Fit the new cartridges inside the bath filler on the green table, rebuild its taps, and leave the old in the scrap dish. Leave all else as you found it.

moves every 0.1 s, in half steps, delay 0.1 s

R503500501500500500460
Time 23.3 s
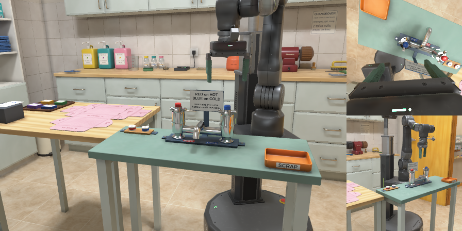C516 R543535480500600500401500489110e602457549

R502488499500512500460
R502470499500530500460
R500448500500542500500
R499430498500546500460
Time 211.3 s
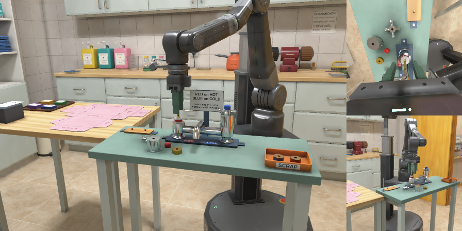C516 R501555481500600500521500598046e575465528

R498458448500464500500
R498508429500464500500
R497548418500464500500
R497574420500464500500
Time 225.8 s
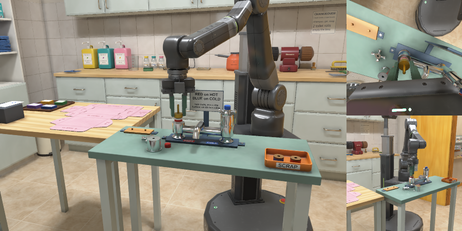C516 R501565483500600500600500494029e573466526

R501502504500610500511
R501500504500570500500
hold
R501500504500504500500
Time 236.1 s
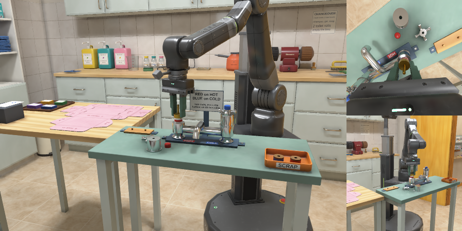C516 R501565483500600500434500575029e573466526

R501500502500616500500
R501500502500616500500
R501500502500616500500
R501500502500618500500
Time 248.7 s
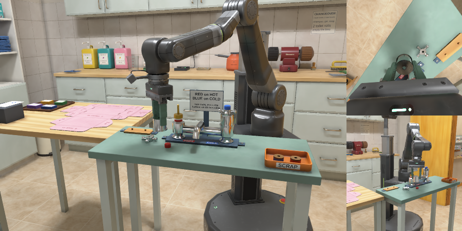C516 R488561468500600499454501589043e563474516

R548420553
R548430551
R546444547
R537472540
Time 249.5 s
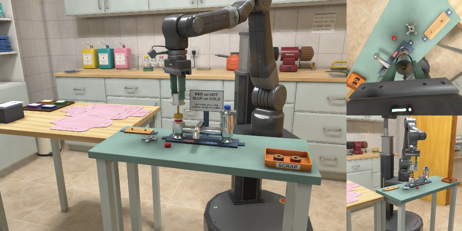C516 R501552483501600500454501589043e576464530

R502540499
R502526499
R503518501
hold
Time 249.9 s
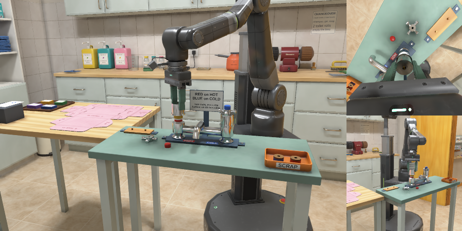C516 R501558483500600500454500589043e575465528

hold
hold
R500514500
R500528500
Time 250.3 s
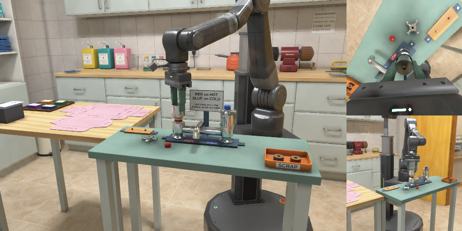C516 R501560483500600500454501589043e574466528

R503530501
R503520501500500500517
R503510501
hold
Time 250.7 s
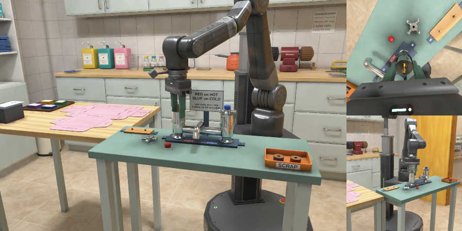C516 R501565483501600500454500589043e573466526

hold
hold
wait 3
R503478501
R500454500501500502500
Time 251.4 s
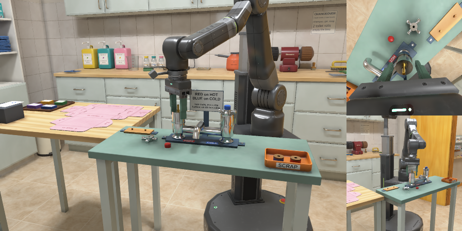C516 R501565483501600500454500589060e573466527

R491438499
R478442499500500500495
R454478497
R435522496
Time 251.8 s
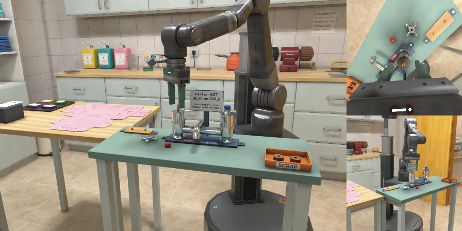C516 R498553483500600500454500589060e572466527

R426558494
R430572493
R443574495
R454566497
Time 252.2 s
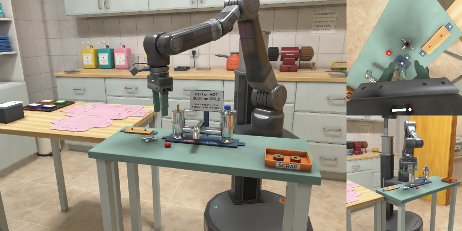C516 R483566481501600500454500589055e558475520

R466552499
R477542500
R487528498
R494518500
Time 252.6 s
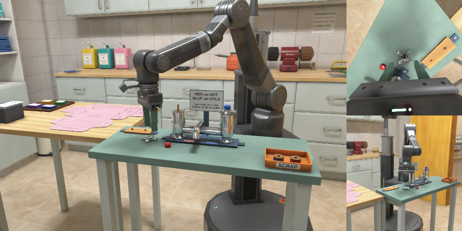C516 R476577481500600500454500589055e552480517

R498506501
hold
hold
R503516501
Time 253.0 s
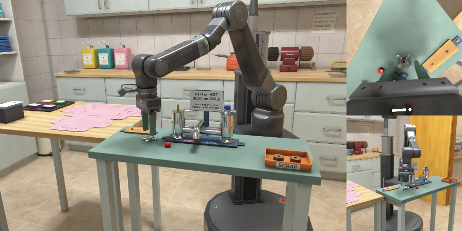C516 R475579481500600500454500589055e551481516

R503532501
R502534499
R502524499500500500465
R503512501
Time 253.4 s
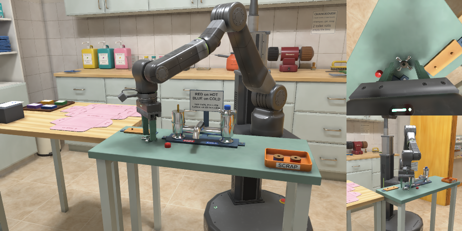C516 R475584481500600500454500589055e550482515

R501504502
R501500502
hold
hold
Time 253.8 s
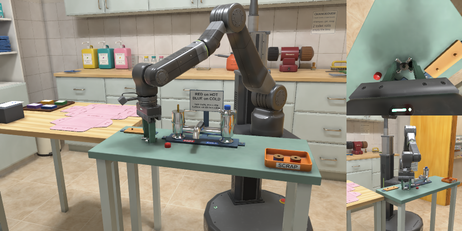C516 R475586481500600500454500589032e549483515

hold
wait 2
R503482501
R503462501
R507434502
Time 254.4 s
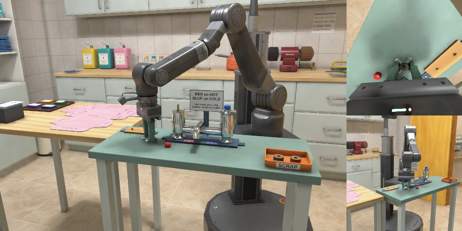C516 R475584481500600500454500589031e550482516

R516416503
R531406504
R546408503
R557416505
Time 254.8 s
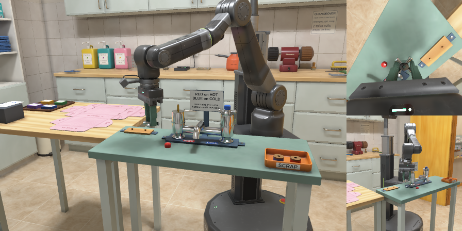C516 R479566481500600500454500589031e559474521

R564424507
R567438508
R566454506500498500500
R560476506
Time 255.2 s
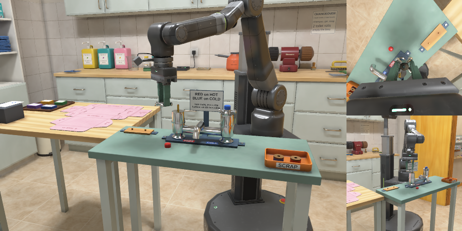C516 R491553482500600500454500589031e569468526

R551494505
R531514504
R513528500
R502528499
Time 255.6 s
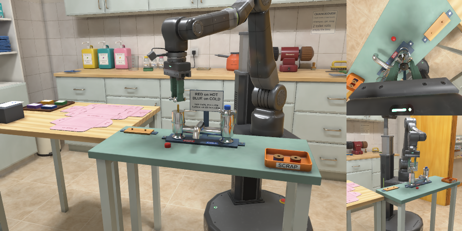C516 R501552483500600500453500588031e576465529

R503518501
R503510501
hold
hold
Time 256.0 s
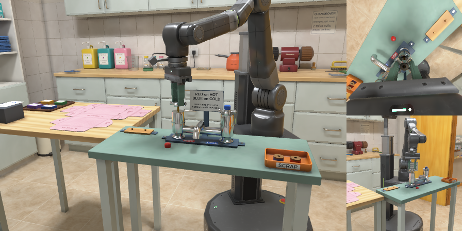C516 R501555483500600500453500588031e576465529

R503522501
R503534501
R503540501
R503538501
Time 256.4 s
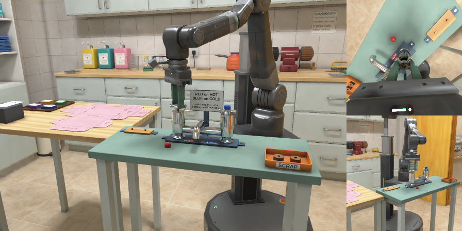C516 R501558483499600500453500588031e575465528

R503530501
hold
hold
R503506501
R503496501
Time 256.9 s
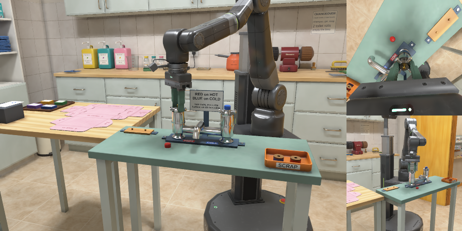C516 R501560483499600500453500588031e574465528

R503492501
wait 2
R501494502
R501496502500500500524
R501498502
hold
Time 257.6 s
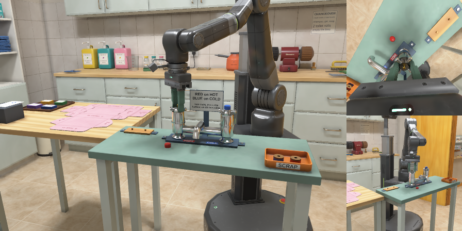C516 R501560483500600500453500588031e574465528

hold
hold
R503498501
R503496501
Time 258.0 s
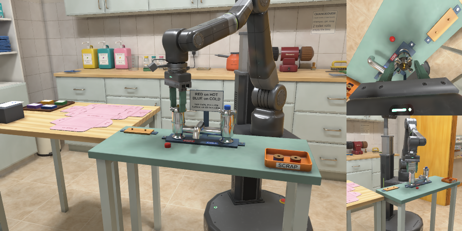C516 R501559483500600500453500588055e574465528

R503480501
R501464497500500500482
R494456483
R484464466
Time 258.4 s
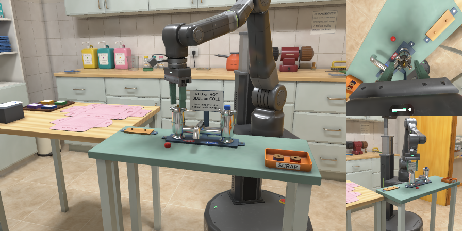C516 R501553481500600500453500588055e575465528

R471500447
R465538436
R472570444
R482582460
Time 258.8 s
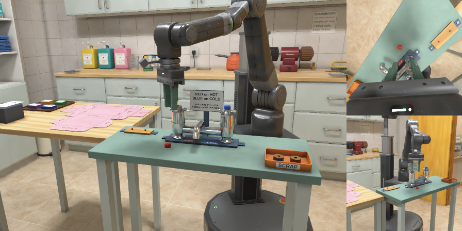C516 R494559470500600501453500589037e567471518

R490578478
R493570487
R498556494
R500544500
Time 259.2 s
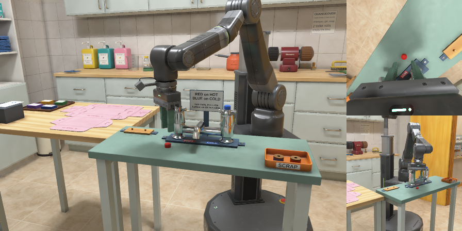C516 R492575466500600500453500588037e562477512

R501528502
R501518502
hold
hold
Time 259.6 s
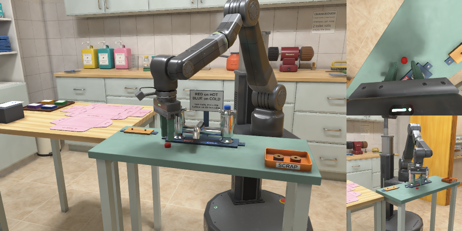C516 R492579466500600500453500588037e560478511

hold
R503512501
R503526501
R503528501
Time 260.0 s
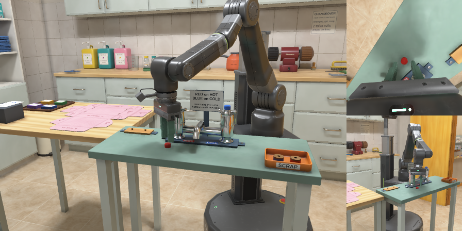C516 R492582466500600500453500588037e560479510

R501520502500500500476
R501510502
R501504502
hold
